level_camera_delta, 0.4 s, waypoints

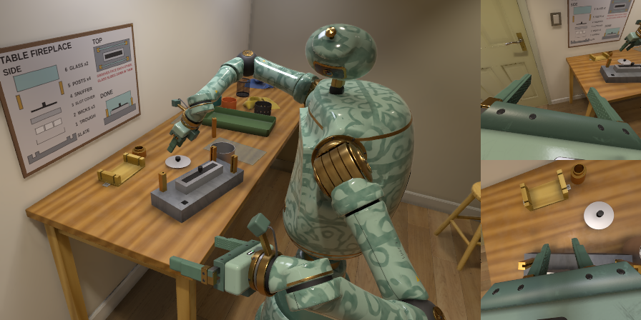R -197 590 1101, -45 87 21, 44 1 90, 42. L -44 459 459, -81 26 52, 58 29 76, 110. Base. Camera 761, 3 50 87, 100 -6 0

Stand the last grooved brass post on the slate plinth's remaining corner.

R539499656498470494500 L500500500500500500500 B500500500
